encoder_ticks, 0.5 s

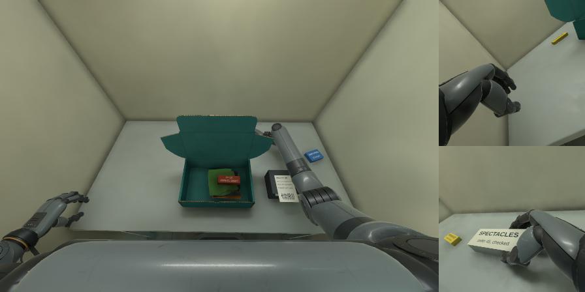R joints 25 17 -8 61 80 -52 -7, 641 -118 25, -12 81 -57, 99 14 -1, 53, tips 16 12 124, 27 82 124, 6 81 125, -13 41 58. L joints -66 28 35 131 92 -30 -46, 248 498 121, 35 0 -94, -94 0 -35, 29, tips 17 -24 123, 26 -70 124, 6 -70 124, -15 -70 121. Torso joints 753. Base. Head 0 54. Camera 123 0 678, 58 0 -81, 0 -100 0
2334,2242,1954,2743,2961,1458,1965,53,16,12,124,27,82,124,6,81,125,-13,41,58,1295,2368,2441,3543,3094,1710,1523,29,17,-24,123,26,-70,124,6,-70,124,-15,-70,121,753,0,0,2048,2049,2666

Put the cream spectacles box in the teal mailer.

2315,2269,1968,2782,2964,1437,1984,38,20,48,115,26,63,122,6,61,119,-13,43,56,1295,2368,2441,3543,3095,1710,1522,30,17,-24,123,26,-70,124,6,-70,124,-15,-70,121,753,0,0,2048,2049,2666
